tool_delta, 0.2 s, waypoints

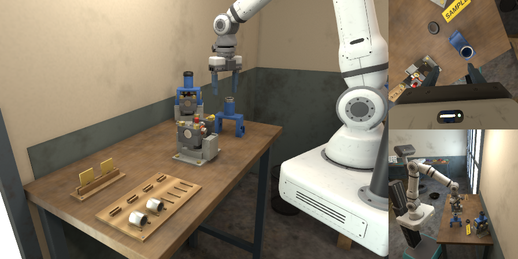R 108 219 972, 0 100 0, 90 0 43, 70. Base. Camera 407, -1 36 93, 100 2 0

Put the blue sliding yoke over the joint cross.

R529534504500500426500 B500500500
